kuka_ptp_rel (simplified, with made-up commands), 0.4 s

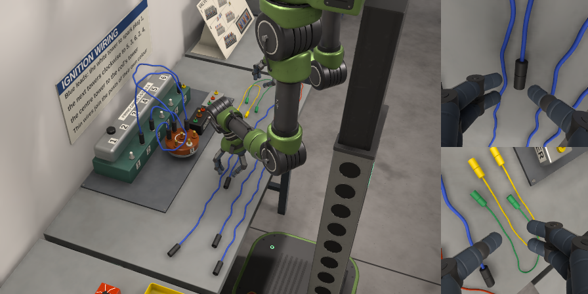R joints 43 -15 107 0 -111 -22, 323 -398 111, 41 -5 -91, 84 -38 39, 28, tips 0 -23 145, 12 22 146, -12 22 146. L joints -37 -10 93 16 -112 49, 286 71 54, 13 19 -97, -99 -9 -15, 29, tips 0 24 146, 12 -22 147, -12 -22 147. Torso joints 824. Base. Camera -192 1327 1420, 27 -68 -68, -93 -37 0

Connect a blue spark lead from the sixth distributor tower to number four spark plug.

R: PTP_REL {A1 2.58, A2 5.48, A3 -11.02, A4 -15.28, A5 0.76, A6 -5.66}
R: GRIP(28.5)
L: PTP_REL {A1 -0.01, A2 -0.06, A3 0.10, A4 0.01, A5 -0.03, A6 0.02}
L: GRIP(28.6)
